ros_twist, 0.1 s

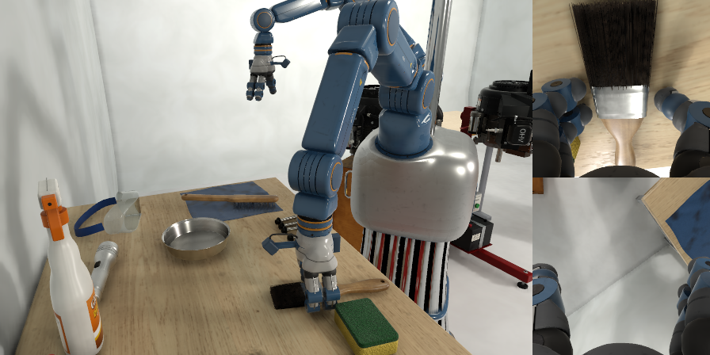R 486 87 275, 0 0 -100, 0 100 0, 115, tips 0 -72 116, 15 70 117, -15 70 117. L 104 689 22, 0 0 -100, 57 -82 0, 60, tips 0 42 115, 15 -41 117, -15 -41 117. Camera -77 1245 450, 41 -84 -35, -90 -43 -2

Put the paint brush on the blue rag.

right_twist: {linear: {x: 0.000, y: 0.000, z: 0.000}, angular: {x: 0.00, y: 0.00, z: 0.00}}
right_gripper: {position: 0.115}
right_thumb: {thumb_x: 0.000, thumb_y: 0.000, thumb_z: 0.000}
right_index: {index_x: 0.000, index_y: 0.000, index_z: 0.000}
right_middle: {middle_x: 0.000, middle_y: 0.000, middle_z: 0.000}
left_twist: {linear: {x: 0.000, y: 0.000, z: 0.000}, angular: {x: 0.00, y: 0.00, z: 0.00}}
left_gripper: {position: 0.052}
left_thumb: {thumb_x: 0.000, thumb_y: -0.016, thumb_z: 0.000}
left_index: {index_x: 0.000, index_y: 0.014, index_z: 0.000}
left_middle: {middle_x: 0.000, middle_y: 0.014, middle_z: 0.000}
